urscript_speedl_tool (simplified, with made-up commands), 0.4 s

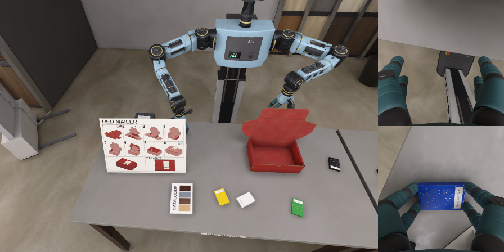R -66 969 820, 0 100 0, 54 0 -84, 68, tips 19 -41 131, 19 43 131, -19 44 131, -19 -41 131. L 522 851 855, 0 100 0, -100 0 -9, 112, tips 19 66 131, 19 -66 131, -19 -66 131, -19 66 131. Base. Camera 986, -1 75 66, 100 1 0

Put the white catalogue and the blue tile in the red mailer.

right: speedl(in_tool([0.003, -0.001, -0.178, 0.00, 0.00, 0.00]), a=5)
right: rq_move(134)
right: set_thumb([0.000, -0.003, -0.002])
right: set_index([0.000, 0.003, 0.000])
right: set_middle([0.000, 0.000, -0.003])
right: set_ring([0.000, 0.000, 0.000])
left: speedl(in_tool([0.000, 0.000, 0.000, 0.00, 0.00, 0.00]), a=5)
left: rq_move(0)
left: set_thumb([0.000, 0.000, 0.000])
left: set_index([0.000, 0.000, 0.000])
left: set_middle([0.000, 0.000, 0.000])
left: set_ring([0.000, 0.000, 0.000])
set_base([0.000, 0.000, 0.000])
